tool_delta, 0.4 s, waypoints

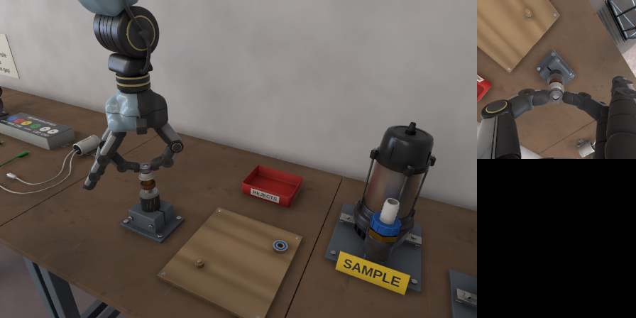R -189 362 580, 0 100 0, -96 0 -29, 20, tips 0 -24 158, 30 108 170, 0 20 160, -30 94 176. Camera 1274, 1 50 87, 100 -3 0

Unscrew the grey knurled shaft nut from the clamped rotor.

R501501500500500460485t500509496i500501500m500486492r500500500
